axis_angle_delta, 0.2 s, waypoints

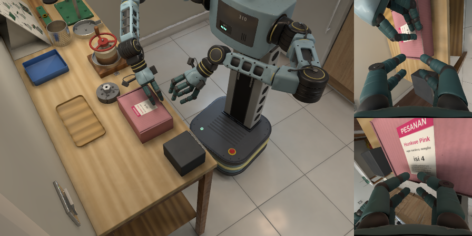R 530 -48 96, 4 61 -79, -40 -72 -57, 13, tips 18 -14 131, 19 16 131, -19 15 131, -19 -14 131. L 498 40 159, 62 -33 -71, -62 34 -70, 27, tips 18 22 131, 19 -22 131, -19 -22 131, -19 22 131. Base. Camera 1035 596 1070, -41 -43 -81, -70 71 -2

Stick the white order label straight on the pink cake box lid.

right position: -0.2 -0.1 0.4; rotation: 0.24 0.97 0.09 0.8; gripper: 5.7; thumb: 0.0 -1.2 0.0; index: 0.0 3.5 0.0; middle: 0.0 1.1 -0.1; ring: 0.0 -1.2 0.0
left position: 0.0 0.0 0.0; gripper: 2.7; thumb: 0.0 0.0 0.0; index: 0.0 0.0 0.0; middle: 0.0 0.0 0.0; ring: 0.0 0.0 0.0
base: 0.0 0.0 0.0
